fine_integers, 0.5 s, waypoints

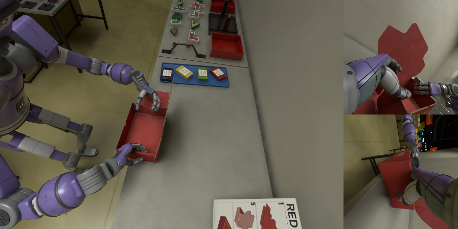R 623 -151 828, 70 17 -69, -15 98 9, 3, tips 16 42 122, 22 60 125, 4 60 124, -13 61 121. L 599 71 872, -6 -99 -13, -95 9 -29, 64, tips 19 -8 125, 21 -87 125, 4 -87 125, -12 -89 122. Base. Camera 739 -380 1528, -2 55 -83, 99 12 6
62272,-15050,82846,-1297,23389,1824,336,1566,4204,12168,2186,6031,12480,372,6049,12419,-1270,6079,12102,59866,7107,87194,10759,-15549,13117,6395,1861,-828,12502,2082,-8715,12543,374,-8730,12507,-1190,-8862,12152,0,0,0

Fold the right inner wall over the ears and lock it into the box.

62161,-14758,81275,-661,23554,175,44,1646,4925,11910,2058,5243,12190,435,5754,12320,-1166,5936,12083,59926,7113,86742,10749,-15510,13109,6579,1549,-726,12454,2079,-8736,12542,376,-8750,12509,-1208,-8907,12164,5,3,1
